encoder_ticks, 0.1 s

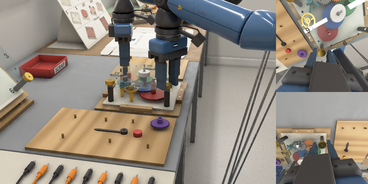R joints -18 12 89 0 -100 8, 486 -81 83, 0 -1 -100, 18 -98 0, 34. L joints -29 -12 114 0 -103 -8, 326 79 83, 0 0 -100, -60 -80 0, 35. Torso joints 831. Base. Camera 205 939 440, 21 -89 -40, -97 -22 -1
1838,2180,3057,2045,906,2136,34,1719,1916,3351,2049,878,1958,35,831,0,0,2048

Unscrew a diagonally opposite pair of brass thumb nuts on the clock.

1839,2181,3055,2046,905,2449,34,1720,1917,3350,2050,878,1645,35,831,0,0,2048
